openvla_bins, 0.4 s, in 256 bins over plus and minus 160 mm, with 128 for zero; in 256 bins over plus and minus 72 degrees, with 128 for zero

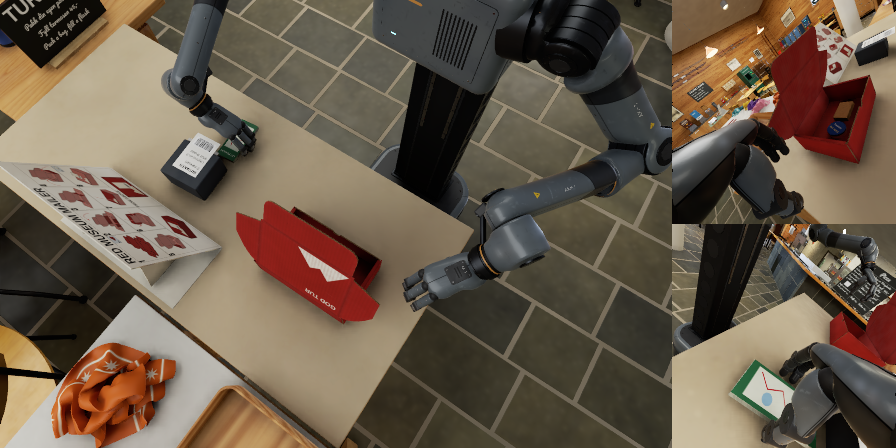R -278 -243 1178, 5 35 94, 86 46 -22, 67, tips 17 4 124, 27 87 125, 6 87 124, -16 85 121. L 185 126 850, -13 40 91, 92 -29 26, 54, tips 17 -12 124, 27 -82 125, 6 -82 124, -16 -82 121. Base. Camera 1821, -4 -35 -93

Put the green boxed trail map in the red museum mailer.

128 128 128 128 128 128 149 128 130 128 128 124 128 128 124 128 128 123 128 128 128 128 128 128 128 143 128 128 128 128 128 128 128 128 128 128 128 128 128 128 128
